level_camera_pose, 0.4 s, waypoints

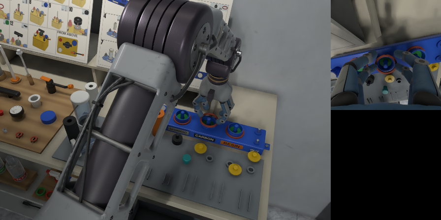R 163 673 642, 3 100 4, 88 -1 -48, 36, tips 18 -26 147, 18 26 146, -18 30 147, -18 -30 147. Camera 748, 1 72 70, 100 -2 0
R541668411503600504588499452036t500500500i500500500m500500500r500500500

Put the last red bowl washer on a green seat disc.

R541669411503600505588500452044t500496500i500504500m500482494r500519494
